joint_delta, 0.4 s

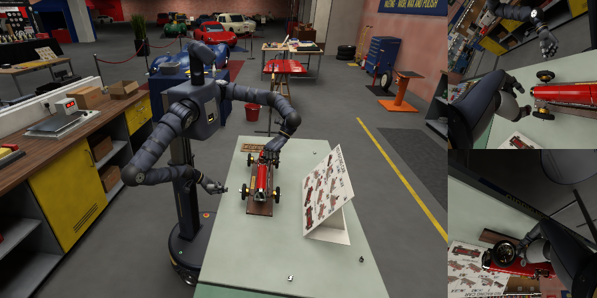R joints -22 65 -61 134 -57 -46 -73, 274 -190 72, 97 24 0, -6 25 -97, 0, tips 14 39 125, 18 50 125, 6 43 74, -10 41 65, -21 39 59. L joints 84 8 -86 73 117 -73 -75, 483 -103 242, 8 -9 -99, 68 74 -2, 18, tips 15 -24 124, 16 -70 125, 6 -43 74, -10 -40 66, -21 -39 59. Torso joints 814. Base. Camera 700 -1112 892, -37 79 -49, 91 41 -3

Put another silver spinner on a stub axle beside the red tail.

R500499500499500500500500t501504499i500502500m500500500r500500500l500500500 L556564510455491515675501t500500500i500500500m500500499r500500499l500500500 B500500500
